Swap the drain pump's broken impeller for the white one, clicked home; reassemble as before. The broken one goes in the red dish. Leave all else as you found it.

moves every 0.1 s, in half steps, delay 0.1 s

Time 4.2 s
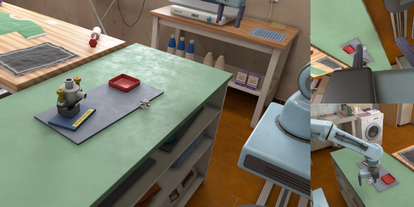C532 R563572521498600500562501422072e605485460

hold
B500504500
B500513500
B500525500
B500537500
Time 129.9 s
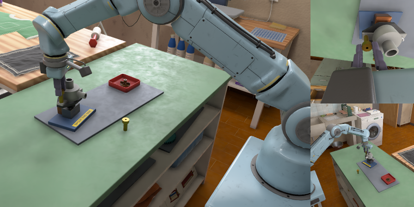C532 R437616441500600500509500600021e507533414

R491502505501598502500
R492502506501598502500
R494502508501600502500
R495502509501598502500
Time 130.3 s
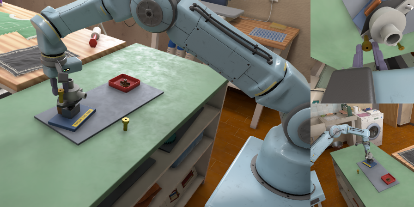C532 R435616442500600500579500561021e504536409

R498502510500600500500
R499502511501598502500
R500502510501596502500
R503502510500600500500e488514476
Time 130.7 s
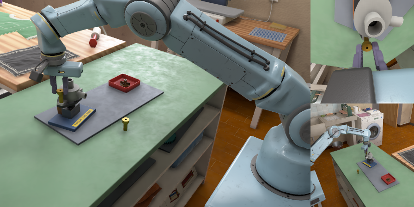C532 R434616444500600500600500492021e502539406

R505502509500600500500
R506502508500600500500
R500500500500492500500
hold
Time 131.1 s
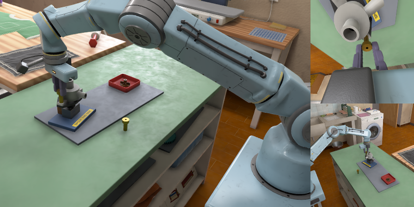C532 R435616445500600499575499433021e499542401

hold
hold
hold
R501500502500508500500
R501500502500516500500
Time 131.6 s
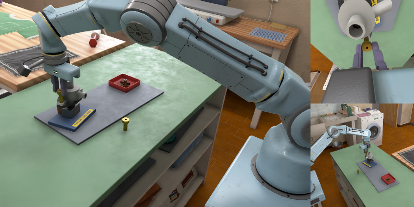C532 R434616445500600499587500450021e500541403

R501500502500514500500
hold
hold
R501500502500504500510
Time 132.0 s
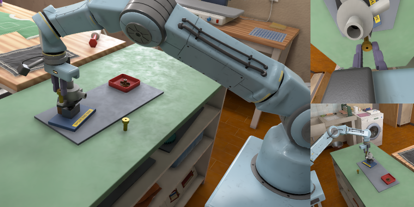C532 R434616445500600499584499445021e500542402

R501500502500504500506
hold
R503500500
R501500502500500500500
